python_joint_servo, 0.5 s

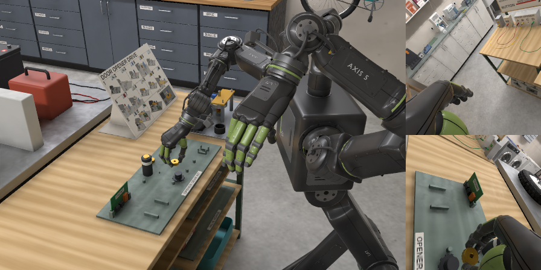R joints 103 60 -119 127 52 -47 58, 434 -180 87, 1 0 -100, 90 43 1, 20, tips 15 30 124, 24 65 125, 6 64 125, -10 42 56, -22 41 51. L joints 28 130 20 103 111 -102 53, 271 417 508, 0 0 -100, -77 -64 0, 96, tips 15 12 123, 21 -106 124, 4 -106 125, -13 -107 122, -28 -104 102. Torso joints 445. Base. Camera 385 1085 939, -3 -86 -51, -100 5 -1
right.servo_j([1.802, 1.045, -2.076, 2.210, 0.909, -0.818, 1.004])
right.gripper.move(0.020)
right.move_thumb(0.015, 0.030, 0.124)
right.move_index(0.024, 0.065, 0.125)
right.move_middle(0.006, 0.064, 0.125)
right.move_ring(-0.010, 0.042, 0.056)
right.move_little(-0.022, 0.041, 0.051)
left.servo_j([0.486, 2.270, 0.341, 1.800, 1.937, -1.782, 0.927])
left.gripper.move(0.096)
left.move_thumb(0.015, 0.012, 0.123)
left.move_index(0.021, -0.106, 0.124)
left.move_middle(0.004, -0.106, 0.125)
left.move_ring(-0.013, -0.107, 0.122)
left.move_little(-0.028, -0.104, 0.102)
torso.move(0.445)
base.move(0.000, 0.000, 0.000)

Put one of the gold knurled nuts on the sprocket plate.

right.servo_j([2.007, 1.562, -2.115, 2.198, 1.587, -0.827, -0.137])
right.gripper.move(0.005)
right.move_thumb(0.016, 0.047, 0.119)
right.move_index(0.023, 0.056, 0.123)
right.move_middle(0.005, 0.055, 0.121)
right.move_ring(-0.011, 0.042, 0.056)
right.move_little(-0.021, 0.041, 0.052)
left.servo_j([0.493, 2.260, 0.333, 1.818, 1.931, -1.778, 0.936])
torso.move(0.449)
